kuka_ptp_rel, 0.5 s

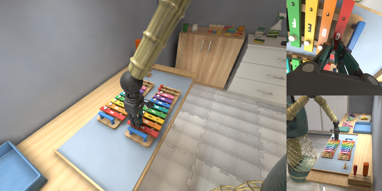R joints 131 0 27 109 -39 -32 46, 667 9 78, 0 0 -100, -13 99 0, 14. Torso joints 592. Base. Camera 371 293 581, 50 -58 -64, -78 -62 -5

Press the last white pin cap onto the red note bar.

PTP_REL {A1 -1.31, A2 -0.19, A3 -0.22, A4 -0.47, A5 -1.07, A6 0.62, A7 0.75}
GRIP(0.0)
SET_torso({t1 0.9})
